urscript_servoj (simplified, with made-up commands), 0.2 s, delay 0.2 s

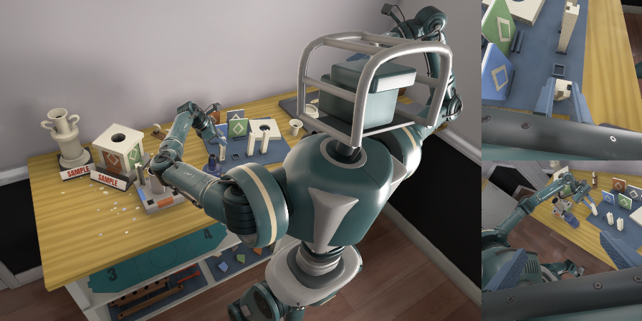R joints 95 81 -30 118 -42 91 23, 272 -246 555, 35 71 -61, 70 -63 -33, 110. L joints 68 17 -72 57 -75 73 -73, 553 9 124, -14 -63 -76, -97 22 0, 20. Torso joints 488. Base. Camera -284 485 968, 59 -40 -70, -49 -87 9
right: servoj([1.6641, 1.4191, -0.5238, 2.0537, -0.7251, 1.5863, 0.4025])
right: rq_move(0)
left: servoj([1.1815, 0.3038, -1.2526, 0.9920, -1.3175, 1.2719, -1.2795])
left: rq_move(208)
set_torso([0.488])
set_base([0.000, 0.000, 0.0000])

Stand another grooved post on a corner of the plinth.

left: servoj([1.2012, 0.3161, -1.2478, 1.0161, -1.3119, 1.2871, -1.2556])
left: rq_move(231)
